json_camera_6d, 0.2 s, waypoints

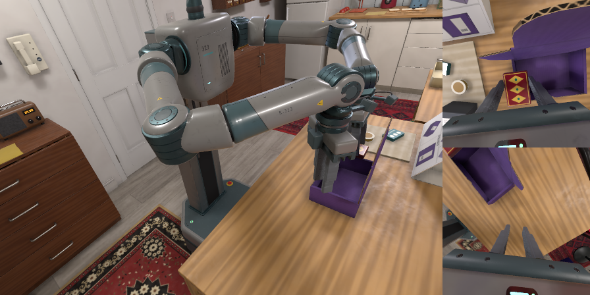R 261 88 605, 13 80 58, 12 57 -82, 35. L 505 -4 868, 23 83 50, -62 52 -58, 69. Base. Camera 1488, -13 -80 -58
{"right": {"position": [0.261, 0.088, 0.605], "rotation": [0.984, -0.175, 0.018, 0.115, 0.567, -0.816], "gripper": 0.035}, "left": {"position": [0.505, -0.004, 0.868], "rotation": [0.748, 0.174, -0.640, -0.621, 0.524, -0.583], "gripper": 0.069}, "base": [0.000, 0.000, 0.000]}

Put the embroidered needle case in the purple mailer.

{"right": {"position": [0.260, 0.087, 0.605], "rotation": [0.984, -0.175, 0.018, 0.115, 0.567, -0.816], "gripper": 0.035}, "left": {"position": [0.475, 0.029, 0.830], "rotation": [0.729, 0.179, -0.661, -0.642, 0.512, -0.570], "gripper": 0.059}, "base": [0.001, 0.001, 0.000]}
